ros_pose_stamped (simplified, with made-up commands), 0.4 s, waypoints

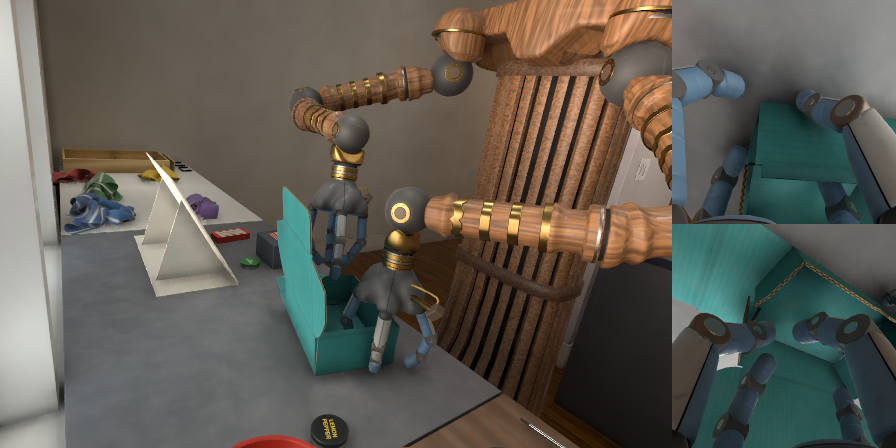R 583 -59 992, 14 12 -98, 47 87 17, 105, tips 0 -24 179, 25 0 179, -1 100 182, -25 0 179. L 594 147 884, 5 0 -100, 74 67 4, 71, tips 0 30 186, 60 -1 175, 8 -61 175, -39 -3 180. Base. Camera 1061 598 1323, -57 -77 -29, -82 56 11
right_pose: {position: {x: 0.5826, y: -0.0593, z: 0.9923}, orientation: {x: 0.245, y: 0.965, z: 0.074, w: 0.051}}
right_gripper: {position: 0.1049}
right_thumb: {thumb_x: 0.0000, thumb_y: -0.0243, thumb_z: 0.1789}
right_index: {index_x: 0.0252, index_y: -0.0004, index_z: 0.1791}
right_middle: {middle_x: -0.0014, middle_y: 0.1003, middle_z: 0.1817}
right_ring: {ring_x: -0.0251, ring_y: 0.0002, ring_z: 0.1793}
left_pose: {position: {x: 0.5939, y: 0.1466, z: 0.8836}, orientation: {x: 0.408, y: 0.912, z: 0.010, w: 0.025}}
left_gripper: {position: 0.0712}
left_thumb: {thumb_x: 0.0000, thumb_y: 0.0303, thumb_z: 0.1860}
left_index: {index_x: 0.0600, index_y: -0.0010, index_z: 0.1752}
left_middle: {middle_x: 0.0080, middle_y: -0.0605, middle_z: 0.1751}
left_ring: {ring_x: -0.0385, ring_y: -0.0026, ring_z: 0.1799}
base: {forward: 0.0000, left: 0.0000, turn_left: 0.000}

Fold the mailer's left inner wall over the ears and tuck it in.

right_pose: {position: {x: 0.5756, y: -0.0631, z: 0.9847}, orientation: {x: 0.233, y: 0.970, z: 0.035, w: 0.058}}
right_gripper: {position: 0.0853}
right_thumb: {thumb_x: 0.0000, thumb_y: -0.0545, thumb_z: 0.1790}
right_index: {index_x: 0.0552, index_y: -0.0004, index_z: 0.1790}
right_middle: {middle_x: 0.0000, middle_y: 0.0556, middle_z: 0.1789}
right_ring: {ring_x: -0.0551, ring_y: 0.0002, ring_z: 0.1792}
left_pose: {position: {x: 0.5938, y: 0.1464, z: 0.8834}, orientation: {x: 0.408, y: 0.913, z: 0.009, w: 0.025}}
left_gripper: {position: 0.0685}
left_thumb: {thumb_x: 0.0000, thumb_y: 0.0282, thumb_z: 0.1852}
left_index: {index_x: 0.0604, index_y: -0.0010, index_z: 0.1753}
left_middle: {middle_x: 0.0082, middle_y: -0.0601, middle_z: 0.1751}
left_ring: {ring_x: -0.0323, ring_y: 0.0017, ring_z: 0.1777}
